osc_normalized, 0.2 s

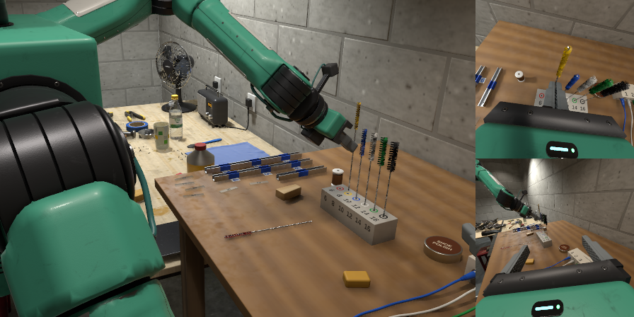R 555 -421 214, 56 83 -7, 83 -55 13, 110. L 696 -10 165, 77 -11 -63, -13 -99 1, 2. Camera 18 -623 488, 51 78 -38, 84 -54 1

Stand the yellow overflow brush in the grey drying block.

[0.000, 0.000, 0.000, 0.000, 0.000, 0.000, -1.00, 0.002, 0.005, -0.019, 0.000, 0.000, 0.000, 1.00]
